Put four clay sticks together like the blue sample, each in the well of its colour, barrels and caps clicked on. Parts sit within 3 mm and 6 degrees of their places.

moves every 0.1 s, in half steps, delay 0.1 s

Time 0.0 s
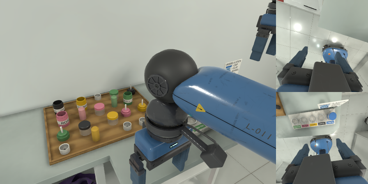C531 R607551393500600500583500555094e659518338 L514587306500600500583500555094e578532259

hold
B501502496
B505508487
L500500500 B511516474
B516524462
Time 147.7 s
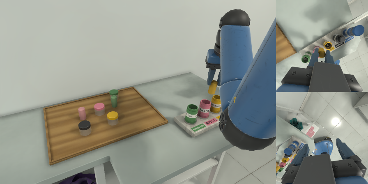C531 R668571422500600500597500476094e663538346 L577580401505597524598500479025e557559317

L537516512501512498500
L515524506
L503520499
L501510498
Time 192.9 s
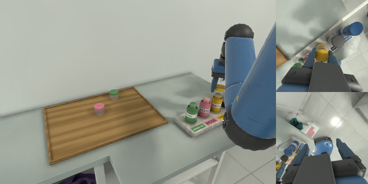C531 R668571422500600500597500476094e663538346 L584591404507597524596500471041e559559316

L500524500
L501524498498500499500
L499526497497500501500
L499534497
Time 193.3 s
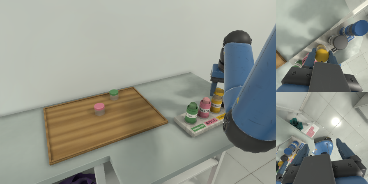C531 R668571421500600500597500476094e663538346 L584595404507597524596500472041e558559316

L498536499
hold
L498536499493500500500
hold
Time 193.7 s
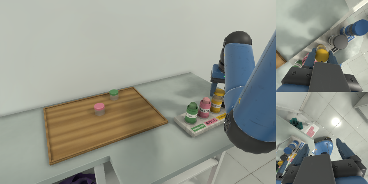C531 R668571421500600501597500476094e663538346 L584595404507597525596501472041e558559316

hold
L499536497
L499534497497500501500
L498520499498500499500
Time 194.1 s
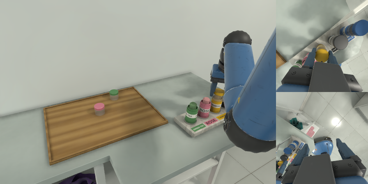C531 R668571421500600501597500476094e663538346 L584595404507597525596501472041e558559316

L498506499498500499500
L500500500
L500494500500500500500
L501492498
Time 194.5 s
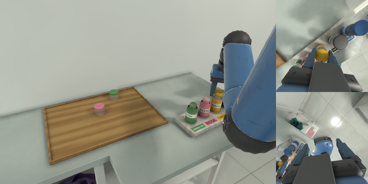C531 R668571422500600500597500476094e663538346 L584595404507597524596500472041e558560315

hold
hold
hold
hold
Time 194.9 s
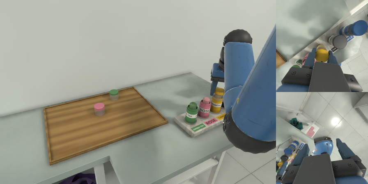C531 R668571421500600500597500476094e663538346 L584594404507597525596500472041e558560315

L500504500
L498508499500500500512
hold
hold
